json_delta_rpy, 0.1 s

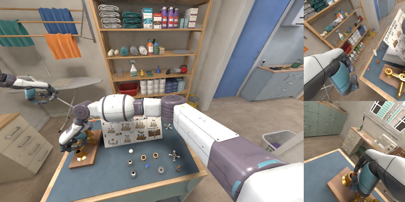R 514 347 140, -1 0 -100, -35 94 0, 5, tips 24 39 134, 27 74 136, 9 56 79. L 720 504 341, -1 0 -100, -84 54 1, 3, tips 25 -41 133, 27 -75 136, 9 -54 93. Base. Camera 126 -15 705, 79 -15 -59, -18 -98 0

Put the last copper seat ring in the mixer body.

{"right": {"position": {"x": -0.1, "y": 3.8, "z": -4.8}, "grip": 0.00}}
